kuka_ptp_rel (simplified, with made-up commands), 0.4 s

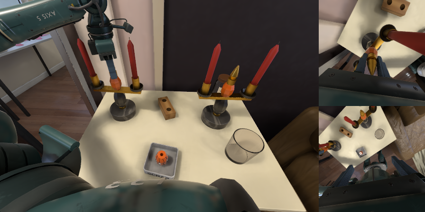R joints 157 7 -115 65 155 -110 53, 350 -34 492, 0 0 -100, 0 -100 0, 110. L joints 118 72 -102 105 -77 102 -9, 408 369 209, 0 -1 -100, -68 -73 1, 28. Torso joints 493. Base. Head 26 45. Camera 103 36 456, 64 31 -70, 43 -90 0

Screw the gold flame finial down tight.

R: PTP_REL {A1 -0.01, A2 -0.19, A3 0.03, A4 -0.46, A5 0.02, A6 -0.29, A7 -0.08}
L: PTP_REL {A1 2.58, A2 -0.07, A3 -2.88, A4 0.11, A5 0.49, A6 -0.81, A7 47.42}
L: GRIP(39.5)
SET_torso({t1 -1.4})
